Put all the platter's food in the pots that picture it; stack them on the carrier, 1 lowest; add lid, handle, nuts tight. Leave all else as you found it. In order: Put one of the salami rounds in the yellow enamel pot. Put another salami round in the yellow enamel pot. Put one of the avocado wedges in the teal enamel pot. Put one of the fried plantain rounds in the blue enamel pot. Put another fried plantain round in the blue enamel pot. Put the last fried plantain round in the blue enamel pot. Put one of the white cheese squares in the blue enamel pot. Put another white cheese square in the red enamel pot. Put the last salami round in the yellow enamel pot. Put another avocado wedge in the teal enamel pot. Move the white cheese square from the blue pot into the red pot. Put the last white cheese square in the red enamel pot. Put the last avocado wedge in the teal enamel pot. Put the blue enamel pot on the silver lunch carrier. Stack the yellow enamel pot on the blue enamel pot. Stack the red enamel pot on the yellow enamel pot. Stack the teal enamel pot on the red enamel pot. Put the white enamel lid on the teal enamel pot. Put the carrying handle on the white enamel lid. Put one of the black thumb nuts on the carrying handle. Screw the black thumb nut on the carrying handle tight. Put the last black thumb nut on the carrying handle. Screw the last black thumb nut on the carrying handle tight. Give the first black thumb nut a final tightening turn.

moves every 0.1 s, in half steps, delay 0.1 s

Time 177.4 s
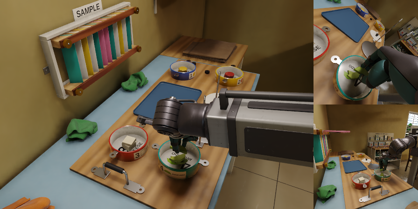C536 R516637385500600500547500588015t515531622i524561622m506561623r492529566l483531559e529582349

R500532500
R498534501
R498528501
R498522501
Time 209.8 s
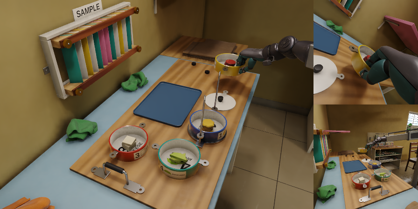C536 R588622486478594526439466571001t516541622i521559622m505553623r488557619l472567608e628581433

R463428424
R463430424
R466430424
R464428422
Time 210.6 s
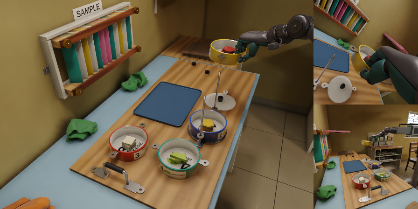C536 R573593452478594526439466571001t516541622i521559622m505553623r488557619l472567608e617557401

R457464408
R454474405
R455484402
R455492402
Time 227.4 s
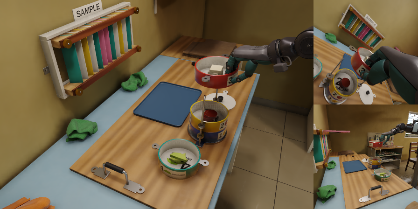C536 R556591411474594522430466562004t515539622i521562623m504554622r487555619l473567607e609555368

R497504500499490508500
R500510500499490508500
R500518500501492507500
R500532500
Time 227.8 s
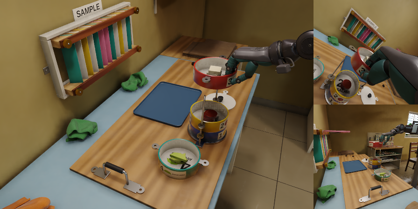C536 R556592411469593520428463559003t515539622i521561622m504554622r488555619l474567608e611557370

R500542500
R499542498t501515494m500497499r500499500l499499500
R499538498
R499522498500500500500
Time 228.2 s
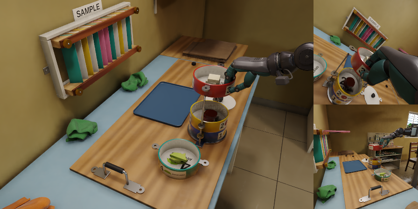C536 R556602411467592520427462557003t515539622i520561622m504554622r488555619l473567608e612566370

hold
hold
R498500501
R498502501502500499500
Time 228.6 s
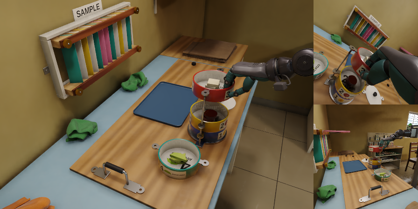C536 R556604411468593519427462557003t515539622i520561622m504554623r488555619l473567608e612567370

R497506500
R497510500
R499512498
R500512500
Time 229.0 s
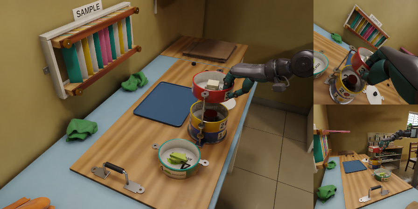C536 R556606411468593520427463557003t515539622i520561622m504554623r488555619l473567608e612569371

R499510498
R499510498
R499506498
hold
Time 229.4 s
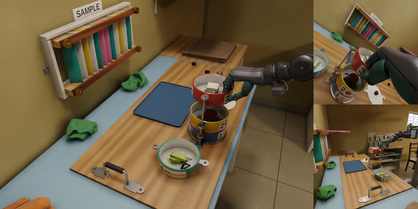C536 R556608411468593520427463557003t515539622i520561622m504554623r488555619l473567608e612570370

hold
R498514501503500500500
R498530501
R497548500502502499500
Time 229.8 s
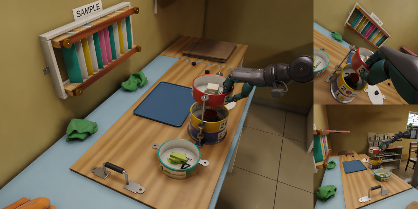C536 R556611411468593520427462557003t515539622i520561622m504554623r488555619l473567608e612573371

R499556498
R499550498
R499536498
R499526498
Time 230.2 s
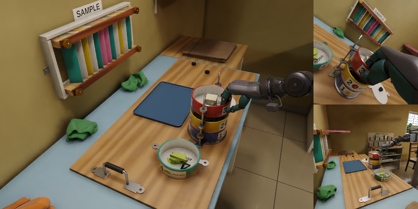C536 R556621411469593521427463558003t515539622i520561622m504554623r488555619l473567608e611582370

R499518498
R500508500
R500504500t500511496i500494499m500498499r500498499
Rt500504499i500498500m500499500r500499500
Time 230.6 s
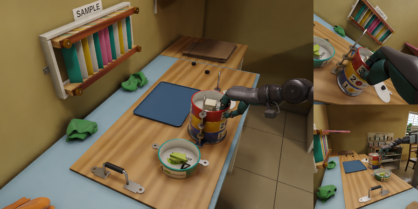C536 R556625411469593521427463558003t515539622i520561622m504554623r488555619l473567608e611584370

R497500500t500499500i500499500m500501500r500501500l500501500
Ri500499500
Rt500500499i500500499m500501500r500502500l500502500
Rt500500499i500501500m500502500
Rt500497500i500505500m500504500r500503500l500503500
Rt500492500i500512500m500509500r500508500l500504500
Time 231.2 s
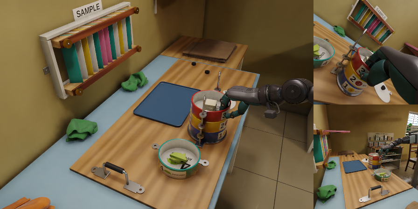C536 R556625411469593521427463558010t515536622i520565623m504557623r488558619l473569608e611584370

Rt500490500i500510499m500511500r500508500l500505500
Rt500493500i500505500r500508500
Ri500499500
Ri500497500m500502500l499501500
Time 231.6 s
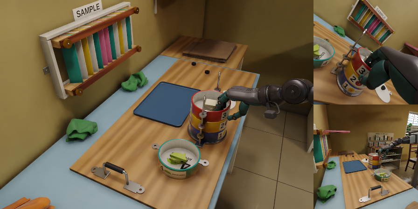C536 R556625411469593521427463558028t515527622i520574623m504567623r488567619l473574608e611584370

Rl499500500
Ri501497500l499499500
Rl500498500
Ri500497500l500497500
Rl500497500
R499496498
R499474498
